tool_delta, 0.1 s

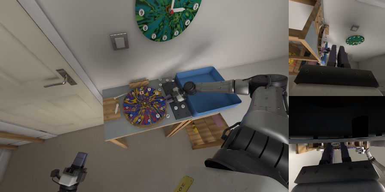R 169 671 364, -78 61 -16, 29 11 -95, 22. L -296 575 8, 21 -2 98, 0 -100 -2, 8. Base. Head -43 59. Camera 693, 0 86 51, 100 0 0

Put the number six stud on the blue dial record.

R485500490499500499478 L500500500500500500501 B500500500 E500500
